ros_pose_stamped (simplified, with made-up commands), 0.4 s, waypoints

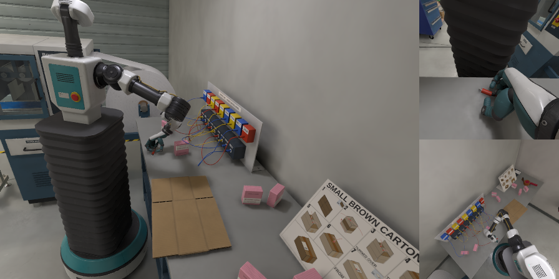R 112 -325 11, -40 -3 -91, -8 100 0, 13, tips 17 27 107, 17 67 108, 7 43 74, -10 40 66, -22 39 59. Base. Camera -1029 -755 764, 88 8 -47, 14 -99 9
pose: {position: {x: 0.1115, y: -0.3245, z: 0.0107}, orientation: {x: 0.038, y: -0.978, z: 0.009, w: 0.207}}
gripper: {position: 0.0133}
thumb: {thumb_x: 0.0171, thumb_y: 0.0269, thumb_z: 0.1067}
index: {index_x: 0.0172, index_y: 0.0673, index_z: 0.1078}
middle: {middle_x: 0.0066, middle_y: 0.0431, middle_z: 0.0736}
ring: {ring_x: -0.0099, ring_y: 0.0401, ring_z: 0.0661}
little: {little_x: -0.0216, little_y: 0.0392, little_z: 0.0591}
base: {forward: 0.0000, left: 0.0000, turn_left: 0.000}

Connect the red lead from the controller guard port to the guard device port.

pose: {position: {x: 0.1110, y: -0.3184, z: -0.0043}, orientation: {x: 0.036, y: -0.978, z: 0.008, w: 0.206}}
gripper: {position: 0.0135}
thumb: {thumb_x: 0.0171, thumb_y: 0.0268, thumb_z: 0.1067}
index: {index_x: 0.0169, index_y: 0.0672, index_z: 0.1078}
middle: {middle_x: 0.0066, middle_y: 0.0431, middle_z: 0.0733}
ring: {ring_x: -0.0099, ring_y: 0.0402, ring_z: 0.0655}
little: {little_x: -0.0212, little_y: 0.0391, little_z: 0.0586}
base: {forward: 0.0001, left: -0.0001, turn_left: 0.000}
